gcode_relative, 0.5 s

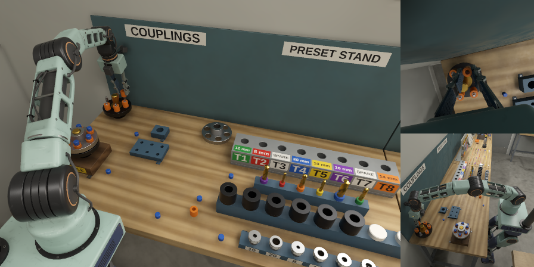R 718 232 118, 21 0 -98, 2 -100 0, 24. Base. Camera -225 -414 797, 72 21 -66, 28 -96 -1

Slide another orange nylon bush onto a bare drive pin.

G91 G1 X-0.3 Y0.2 Z-11.7 A0.0 B0.0 C0.0 S15.9
